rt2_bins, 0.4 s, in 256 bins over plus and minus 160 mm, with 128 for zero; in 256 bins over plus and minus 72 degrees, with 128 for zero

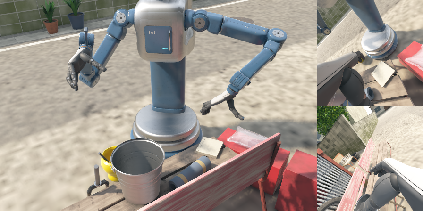R 698 -246 991, 55 73 -40, 72 -66 -22, 136, tips 21 -15 175, 30 148 177, 6 149 178, -18 150 173, -40 147 146. L 449 447 638, 22 15 -96, 48 85 24, 136, tips 21 52 149, 30 -185 147, 6 -185 148, -18 -186 143, -44 -179 116. Camera 1854 383 1591, -83 -20 -53, -21 98 -4

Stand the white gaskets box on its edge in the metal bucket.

0 128 128 128 128 128 128 0 128 128 128 128 128 128 128 128 128 128 128 128 128 128 128 116 89 112 118 144 147 0 128 128 128 128 128 128 128 128 128 128 128 128 128 128 128
